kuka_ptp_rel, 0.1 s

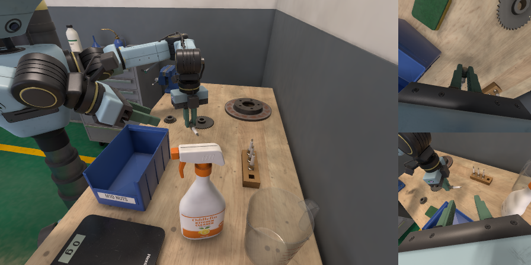R joints 103 -6 -90 63 -54 44 -30, 459 264 250, 0 82 -58, 100 0 0, 45. L joints 131 81 -125 111 98 -93 17, 366 434 123, 1 0 -100, 21 98 0, 13. Torso joints 274. Camera 866 133 489, -68 46 -57, 56 83 0

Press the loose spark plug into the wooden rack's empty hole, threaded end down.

L: PTP_REL {A1 -0.48, A2 -1.90, A3 0.95, A4 -1.33, A5 1.12, A6 -0.08, A7 -5.33}
L: GRIP(0.0)
